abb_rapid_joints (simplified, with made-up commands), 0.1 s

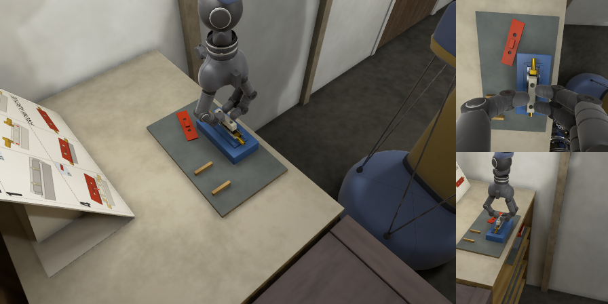R joints 112 31 -117 99 -71 16 -37, 802 -163 885, 0 1 -100, -97 -24 -1, 6, tips 0 -15 159, 15 14 160, -15 14 160. Torso joints 585. Base. Camera 998 320 1422, -23 -57 -79, -91 41 -2
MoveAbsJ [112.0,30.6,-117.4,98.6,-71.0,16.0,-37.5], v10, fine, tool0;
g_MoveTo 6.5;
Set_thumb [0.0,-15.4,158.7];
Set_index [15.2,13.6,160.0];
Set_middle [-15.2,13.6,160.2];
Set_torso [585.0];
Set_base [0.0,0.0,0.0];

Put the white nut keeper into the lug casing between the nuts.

MoveAbsJ [111.3,31.2,-117.1,98.5,-70.2,16.2,-38.0], v40, fine, tool0;
g_MoveTo 0.0;
Set_thumb [0.0,-10.5,156.1];
Set_index [15.2,9.5,157.9];
Set_middle [-15.2,9.5,158.2];
Set_base [0.0,0.1,0.0];
